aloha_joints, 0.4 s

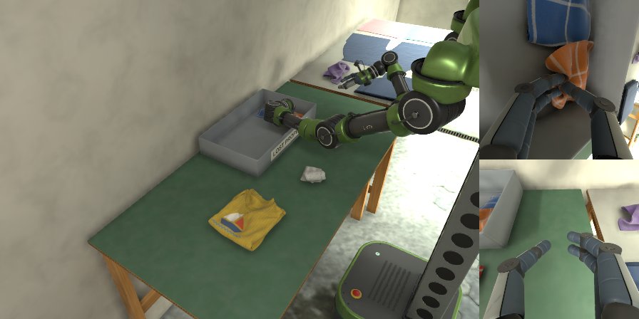R joints 45 12 105 64 -104 45, 575 -461 131, 82 -1 -57, 4 -100 8, 25, tips 0 -21 146, 12 21 146, -12 21 147. L joints -18 46 37 77 -68 77, 707 -166 46, 15 -57 -81, -12 -82 56, 0, tips 0 12 144, 12 -1 145, -12 -1 146. Torso joints 558. Base. Camera -27 1161 1004, 48 -61 -62, -81 -59 -4
[-0.322, 0.801, 0.651, 1.340, -1.188, 1.340, 0.00, 0.000, 0.012, 0.144, 0.012, -0.001, 0.145, -0.012, -0.001, 0.146, 0.779, 0.215, 1.835, 1.120, -1.811, 0.778, 0.20, 0.000, -0.021, 0.146, 0.012, 0.021, 0.146, -0.012, 0.021, 0.147, 0.558, 0.000, 0.000, 0.000]

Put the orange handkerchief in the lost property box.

[-0.284, 0.782, 0.642, 1.347, -1.218, 1.303, 0.00, 0.000, 0.000, 0.139, 0.012, 0.009, 0.140, -0.012, 0.010, 0.141, 0.779, 0.216, 1.835, 1.119, -1.811, 0.778, 0.20, 0.000, -0.022, 0.145, 0.012, 0.020, 0.146, -0.012, 0.021, 0.146, 0.558, 0.000, 0.000, 0.000]
